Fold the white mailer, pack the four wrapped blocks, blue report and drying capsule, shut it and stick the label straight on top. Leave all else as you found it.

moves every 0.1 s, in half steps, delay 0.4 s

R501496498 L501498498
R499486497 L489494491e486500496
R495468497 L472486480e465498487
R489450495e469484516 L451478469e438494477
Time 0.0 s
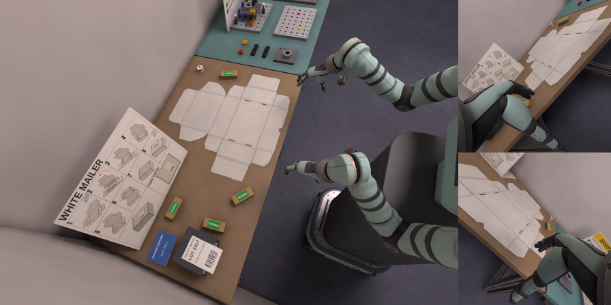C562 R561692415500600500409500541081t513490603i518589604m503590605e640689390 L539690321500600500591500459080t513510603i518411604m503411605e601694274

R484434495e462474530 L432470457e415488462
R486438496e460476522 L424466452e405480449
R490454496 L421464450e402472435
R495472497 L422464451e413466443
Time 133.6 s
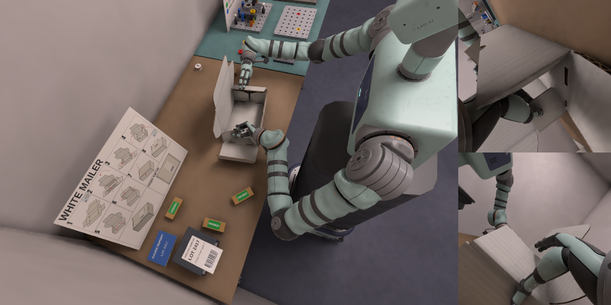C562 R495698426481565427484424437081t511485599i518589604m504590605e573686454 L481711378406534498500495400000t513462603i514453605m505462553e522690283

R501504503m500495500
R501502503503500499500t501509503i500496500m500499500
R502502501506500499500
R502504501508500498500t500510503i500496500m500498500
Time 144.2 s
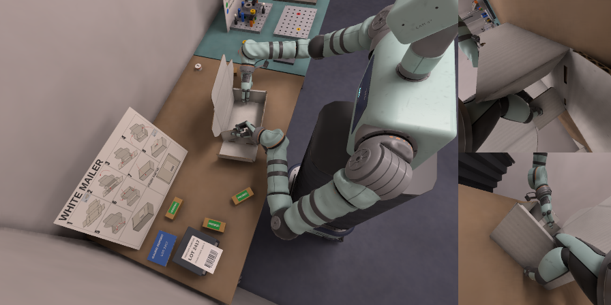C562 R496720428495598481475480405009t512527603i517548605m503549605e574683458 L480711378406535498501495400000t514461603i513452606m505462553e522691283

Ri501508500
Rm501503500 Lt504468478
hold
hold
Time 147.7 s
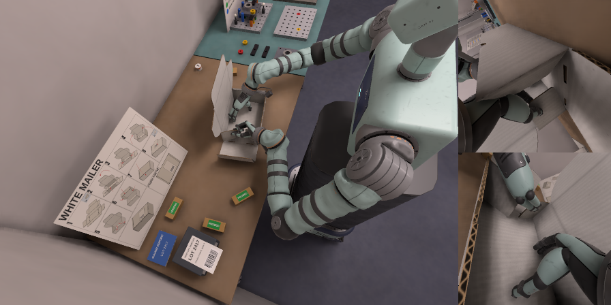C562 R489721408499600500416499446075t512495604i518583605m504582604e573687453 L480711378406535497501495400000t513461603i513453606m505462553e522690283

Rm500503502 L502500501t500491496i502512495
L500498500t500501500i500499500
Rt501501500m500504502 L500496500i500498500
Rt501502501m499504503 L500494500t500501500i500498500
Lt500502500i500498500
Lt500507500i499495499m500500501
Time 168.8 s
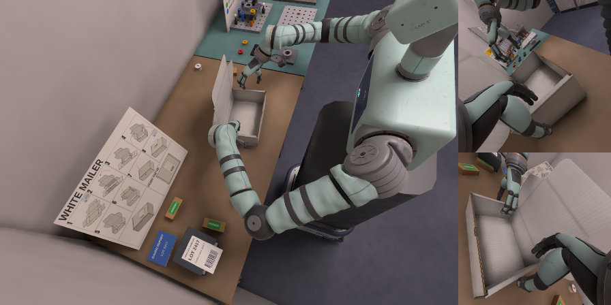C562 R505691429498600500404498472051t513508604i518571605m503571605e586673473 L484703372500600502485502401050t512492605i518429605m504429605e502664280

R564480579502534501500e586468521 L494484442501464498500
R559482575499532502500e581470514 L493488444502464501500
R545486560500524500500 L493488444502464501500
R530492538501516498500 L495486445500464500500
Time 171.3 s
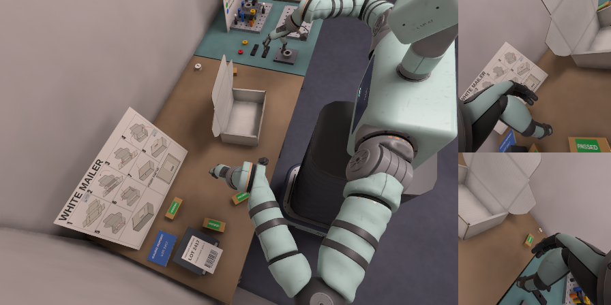C562 R528684460495600501402495518051t513508604i517571605m503571605e619663483 L477684319496600503586505450050t512492605i518429605m504429605e527632238

L510512492504512505500
L520526484508524510500
L525530480510530511500
L526532478511532509500
L526534478511534509500
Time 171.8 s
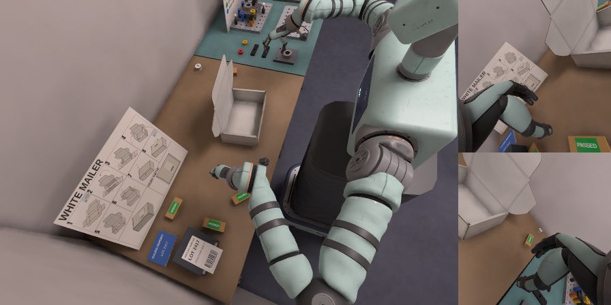C562 R528684460495600501402495518051t513508604i517571605m503571605e619663483 L478686319495600504584507447050t512492605i518429605m504429605e529631237

L525534480511534512500
L523534482511532512500
L523532482511530509500
L515518488507518504500
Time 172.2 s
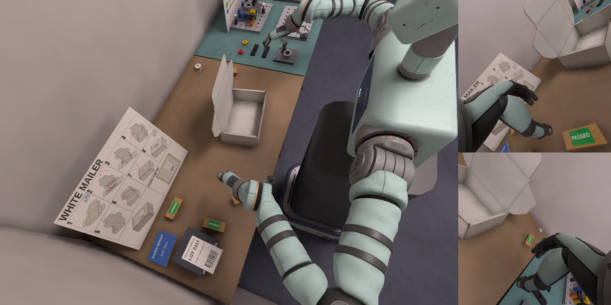C562 R528684460495600501402495518051t513508604i517571605m503571605e619663483 L482692315489599512571516431050t512492605i518429605m504429605e537624233

L506502494
L503496499500500500500
hold
hold
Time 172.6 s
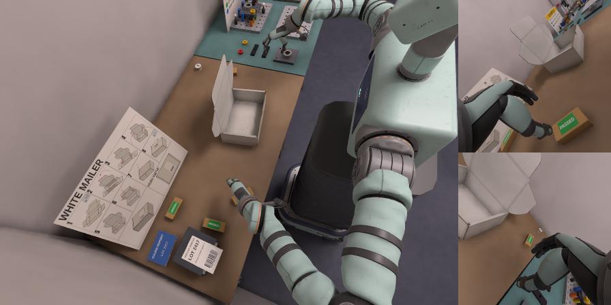C562 R528684460495600501402495518051t513508604i517571605m503571605e619663483 L487700311485596523551527418050t512492605i518429605m504429605e538622233

hold
hold
L505514503500502500500
L508532510500506500500
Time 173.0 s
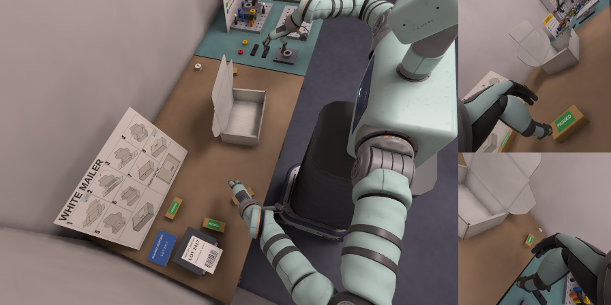C562 R528684460495600501402495518051t513508604i517571605m503571605e619663483 L487700311486596523551527418050t512492605i518429605m504429605e538622233

L509548513500508500500
L507556512500506500500
L506554509500504500500
L505546503
L503536499
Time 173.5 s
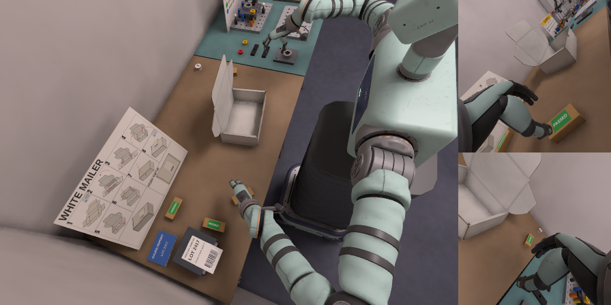C562 R528684460495600501402495518051t513508604i517571605m503571605e619663483 L488707313487596524548527416050t512492605i518429605m504429605e536629233

L503526499
L503512499
hold
hold
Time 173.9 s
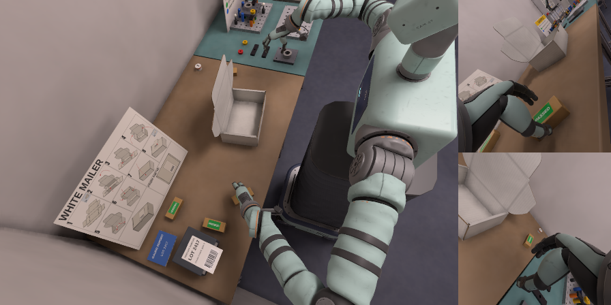C562 R528684460495600501402495518051t513508604i517571605m503571605e619663483 L488718314487596524546527416050t512492605i518429605m504429605e535639234

Lt501502500
Lt501498500i500504500m500503500
Lt501496500i500506500m500505500
Lt501495500m500505500
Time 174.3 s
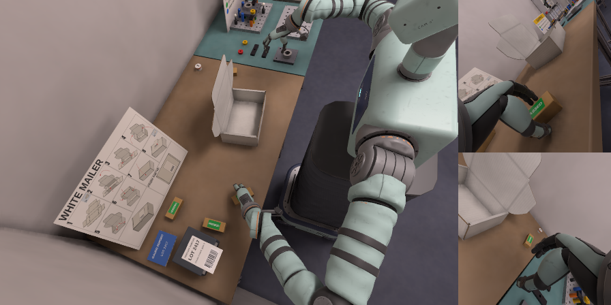C562 R528684460495600501402495518051t513508604i517571605m503571605e619663483 L489719314487596523546527415049t512491605i518429605m504429605e535640234

Li500505500m500505500
Lt500496500i500505500m500505500
Lt500496500m500505500
Lt500496500i500501500m500505500
Lt500496500i500499500m500505500
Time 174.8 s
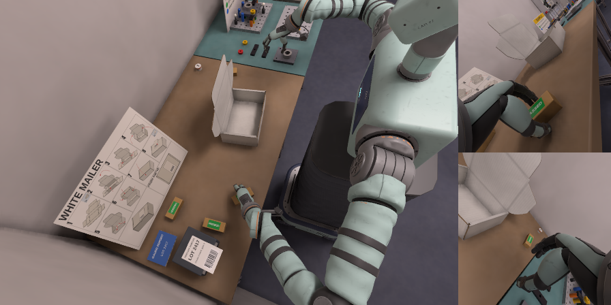C562 R528684460495600501402495518051t513508604i517571605m503571605e619663483 L489720314487596523546527415040t513488604i518436605m504435605e535640234

Lt500496500m500500499
L501498498t500501500m500501499
Lt501493499i499505500m500504499
Lt501486497i499510498m500507498
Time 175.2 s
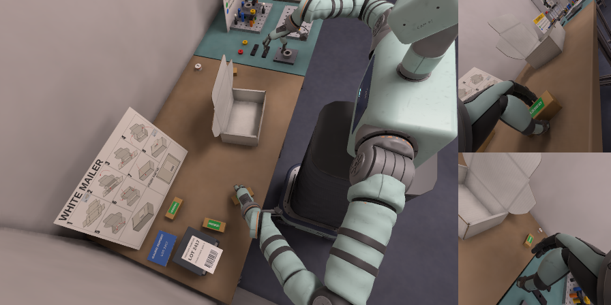C562 R528684460495600501402495518051t513508604i517571605m503571605e619663483 L488720314487596524546527416034t513484604i518436605m504437605e535641234

Lt501480495i499514497m500509498
Li500512497
Lt501481495m500509498
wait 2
Li499512497
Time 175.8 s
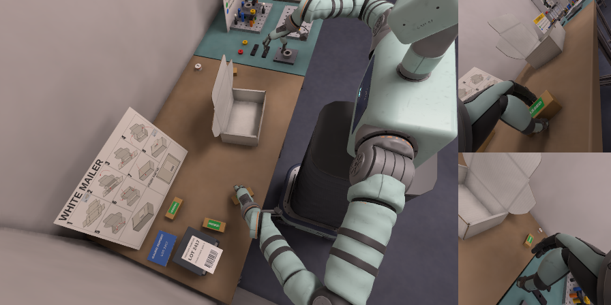C562 R528684460495600501402495518051t513508604i517571605m503571605e619663483 L488720314487596524546527415030t513482604i518439605m503439605e535641234

L501494498
L501474498
L502448501
L502418501
L504398505
L505404529500494500500
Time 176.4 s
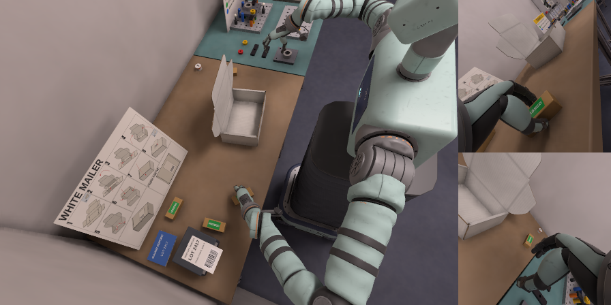C562 R528684460495600501402495518051t513508604i517571605m503571605e619663483 L488718314487596524546527416030t513482604i517440605m503440605e535639234

L505426555500486500500
L504458579502480501500e493600500
L503484596502474501500e472658522
L500494604502472501500e454670558
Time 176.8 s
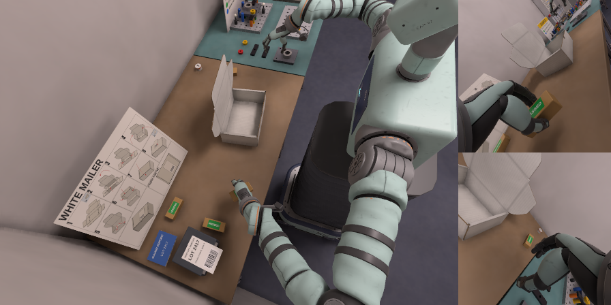C562 R528684460495600501402495518051t513508604i517571605m503571605e619663483 L488699317486596523548527416030t513482604i517440605m503440605e536625234

L501494607502474501500
L504494609502474501500
L507494609499474502500
L507494609499474502500
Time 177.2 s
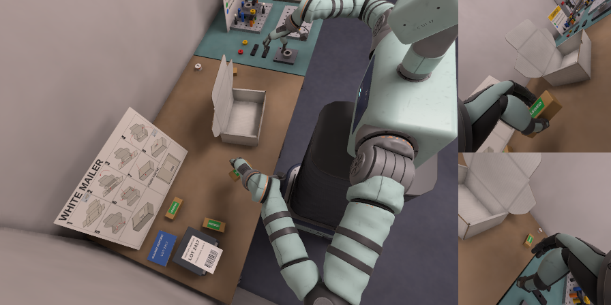C562 R528684460495600501402495518051t513508604i517571605m503571605e619663483 L488695339482596520564527428030t513482604i517440605m503440605e530653239

L507494609501474503500t500480495i501511498
L507494609502474501500
L507494609500474500500
L507494609499474502500e503526649
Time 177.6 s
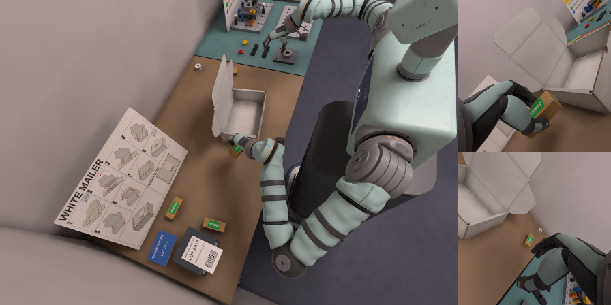C562 R528684460495600501402495518051t513508604i517571605m503571605e619663483 L488695363478596516578527443030t513482604i517440605m503440605e518678266

L505496608499474502500e510512641
L505496608502474501500e518500635
L507498604502476501500e522488625
L508512592501478503500e521480606
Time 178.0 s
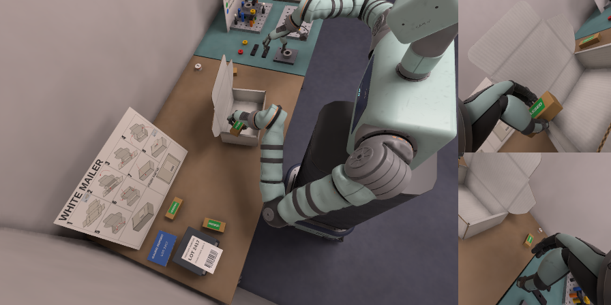C562 R528684461495600501402495518051t513508604i517571605m503571605e619663483 L488695384476596512587527458030t512483605i518441605m503440605e517688300

L506534577501482503500
L504556545501490503500
L505572515
L503572499e499504490
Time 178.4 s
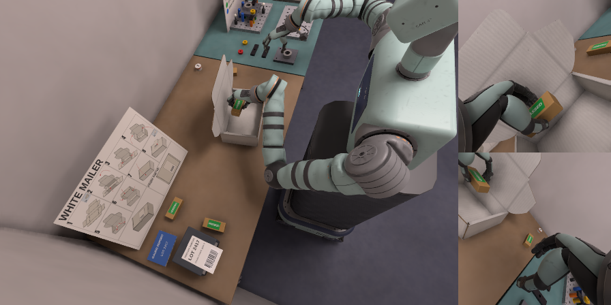C562 R528684461495600501402495518051t513508604i517571605m503571605e619663483 L488698408474596506594527477030t512483605i518441605m503440605e521687327

L503562495t502479494i499509497e496502491
L502544497
L503526499
L504510498
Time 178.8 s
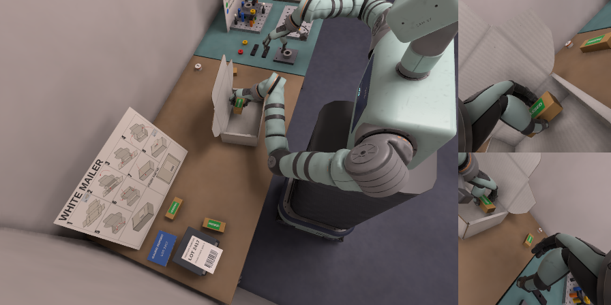C562 R528684460495600501402495518051t513508604i517571605m503571605e619663483 L488713412473596505594528480030t512483605i518441605m503440605e523686331

hold
hold
hold
L501498498t501490498i500506499m500504499
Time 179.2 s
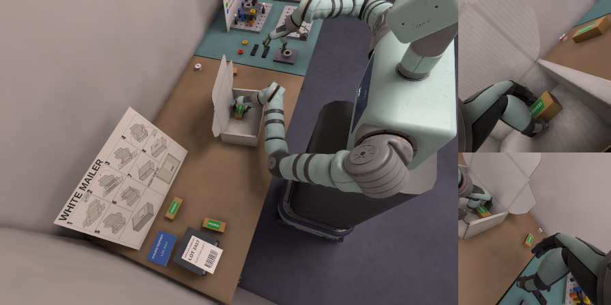C562 R528684461495600501402495518051t513508604i517571605m503571605e619663483 L488719412473596505594528480030t512482604i518440605m503440605e523687330

Lt500501500i500501500m500501500
Li500499500m500499500
Lt500501500i500498500m500499500
Lt500502500i500498500m500498500
Li500498500m500498500
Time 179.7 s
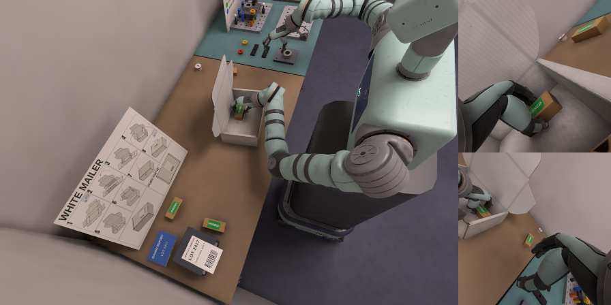C562 R528684461495600501402495518051t513508604i517571605m503571605e619663483 L488719412473596506594528480030t512482604i518439605m503439606e523687330

Lt500502500
Lt500502500
Li500501500
Lt500503500i500502500
hold
L502486497
L502464497
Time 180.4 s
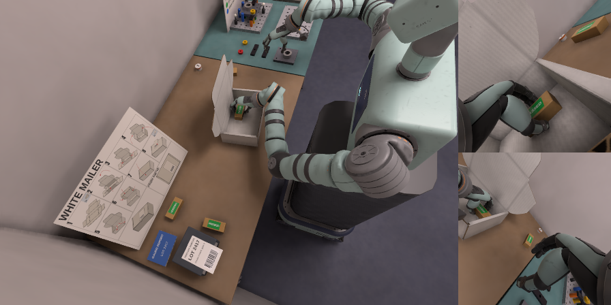C562 R528684461495600501402495518051t513508604i517571605m503571605e619663483 L488719412473596506594528480036t512485604i518437605m503436606e523687330

L501438498t501500500
L501414498e493486515
L499408483500500500500i500499500e491490506
L496418457t500499500e495504485
L495444430500502500500m500500499e495518459
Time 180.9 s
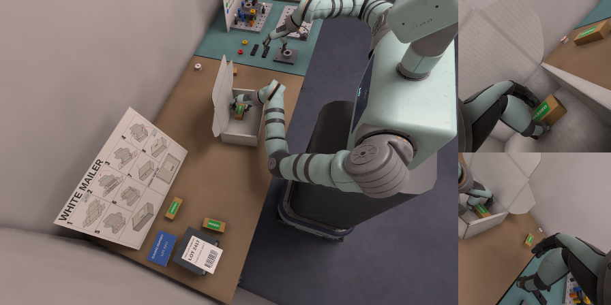C562 R528684461495600501402495518051t513508604i517571605m503571605e619663483 L488709412473596506594528480038t512487604i518438605m503436606e523687330

L494476409500504500500t500499500i500499500e496526431
L494494397499504502500e497528415
L494498394497504501500e500522407
L493500396498504499500e501516406
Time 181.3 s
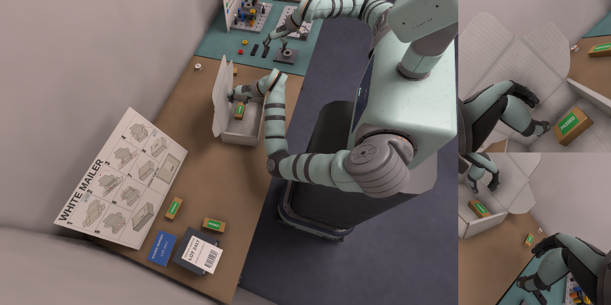C562 R528684461495600500402495518051t513508604i517571605m503571605e619663483 L488695404473596507594527479037t512486604i518437605m503436606e522688326

L493498396498504499500e502508400
L494500394498504499500e505500394
L494500394500504500500e507490388
L488500395500504500500e507478384
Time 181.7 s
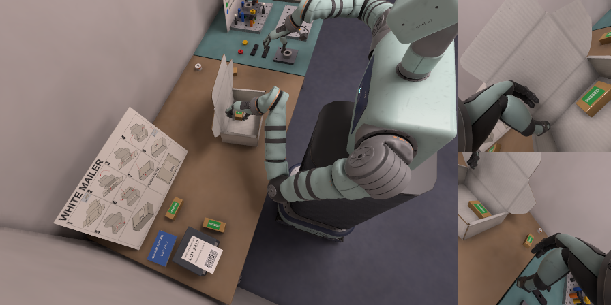C562 R528684460495600501402495518051t513508604i517571605m503571605e619663483 L486694382473596508593528475037t512486604i518436605m503436605e522693306

L481500396498504499500e509464382
L471502401498504499500e512450384
L460502406500504500500e513440390
L448502415500504500500e513434404
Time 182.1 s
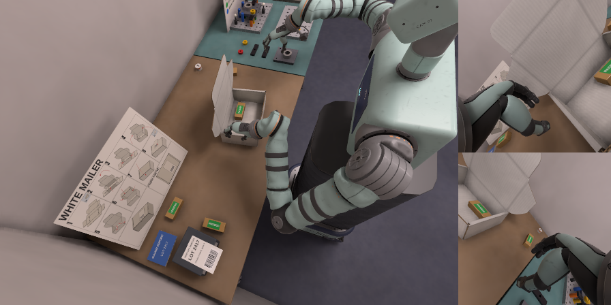C562 R528684460495600501402495518051t513508604i517571605m503571605e619663483 L484695356474596509592528471037t512486604i518436605m503436605e523690281

L434504425500506500500
L424504433500506500500
L419504437499504502500
L417504440499504502500
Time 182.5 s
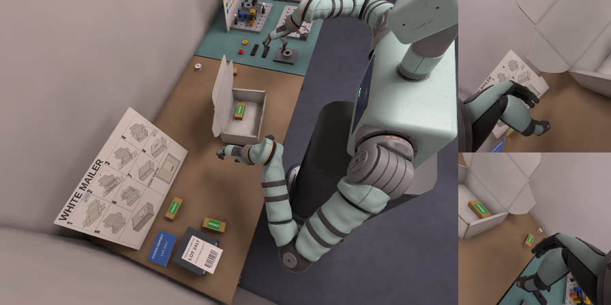C562 R528684460495600501402495518051t513508604i517571605m503571605e619663483 L476696339474596509591527468037t512486604i518436605m503436605e526678257

L418504443500504500500
L418504443500504500500
L417504445502504501500
L417506445502504501500
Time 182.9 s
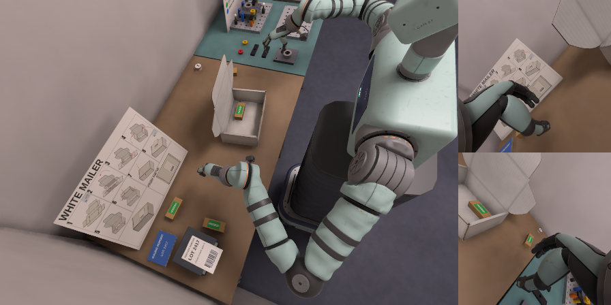C562 R528684460495600501402495518051t513508604i517571605m503571605e619663483 L455697323475596510589527464037t512486604i518436605m503436605e527666247

L417506445499504502500
L423504449499504502500
L435504456500504500500
L457502470
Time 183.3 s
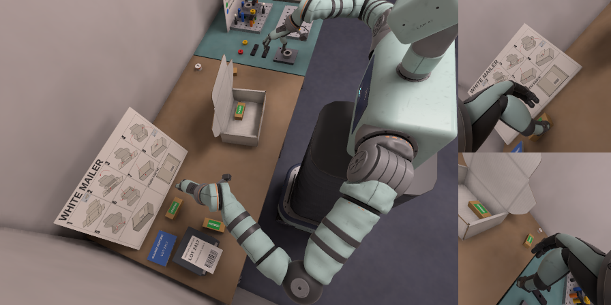C562 R528684460495600501402495518051t513508604i517571605m503571605e619663483 L439699312475596511588527461037t512486604i518436605m503436605e523659246

L483498487
L499498497499500502500
hold
hold
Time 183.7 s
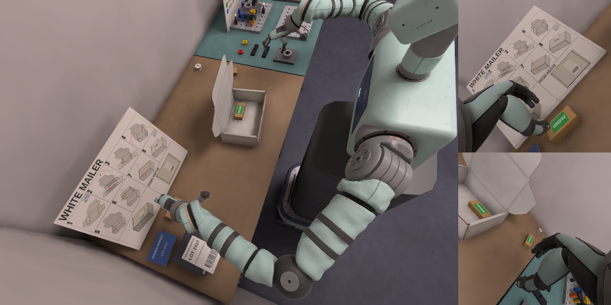C562 R528684460495600501402495518051t513508604i517571605m503571605e619663483 L424700302476596512587527459037t512486604i518436605m503436605e518655249

hold
hold
L502498501
L503498502
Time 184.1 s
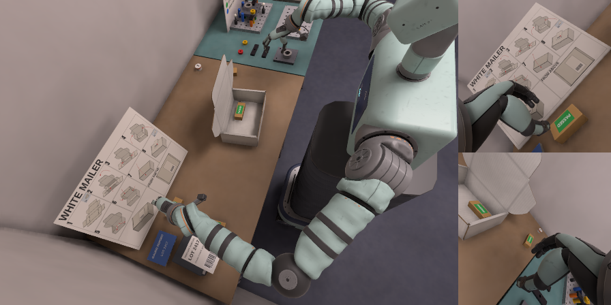C562 R528684460495600501402495518051t513508604i517571605m503571605e620663483 L424700302475596511587527459037t512486604i518436605m503436605e518656250

hold
L502496501
hold
L502500501t500503500i500496500m500497500
L501514506t500507500i500493500m500493500
L499530509500498500500
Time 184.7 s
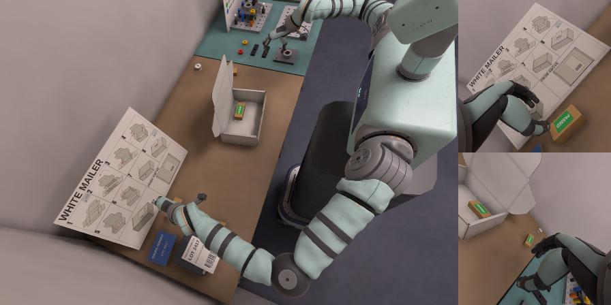C562 R528684460495600501402495518051t513508604i517571605m503571605e619663483 L424700302475596511587527459037t512486604i518436605m503436605e518656250

L497546512
L499556513500498500500
L499554509
L502546504
L503534499
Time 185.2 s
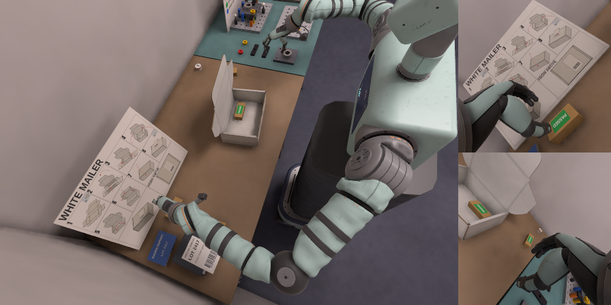C562 R528684460495600501402495518051t513508604i517571605m503571605e619663483 L423707304475596511587527460050t512492604i518430605m503429605e517660253

L504526498
L503514499
hold
hold
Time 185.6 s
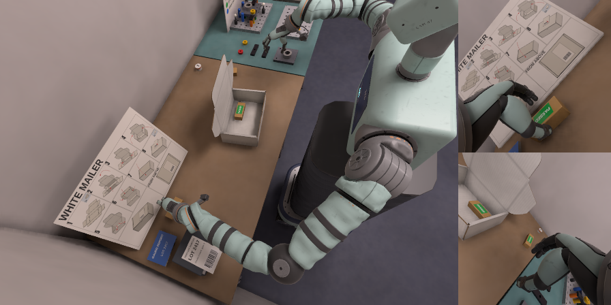C562 R528684460495600501402495518051t513508604i517571605m503571605e619663483 L423718305475596511588527460051t512493604i518429605m503429605e517666256

hold
Lt501494500i500506500m500505500
hold
hold
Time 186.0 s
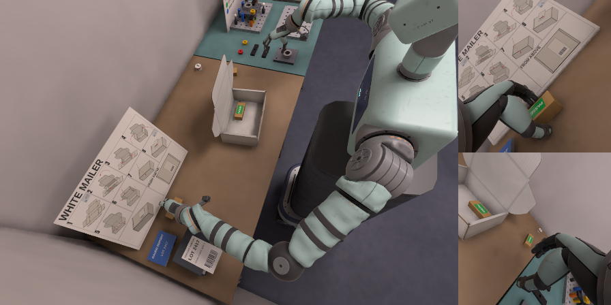C562 R528684460495600501402495518051t513508604i517571605m503571605e619663483 L423720305475596511588527460050t512492604i518429605m503429605e517667257

Lt500495500i500505500m500505500
Li500505500m500505500
Lt500496500
Lt500496500i500504500m500504500
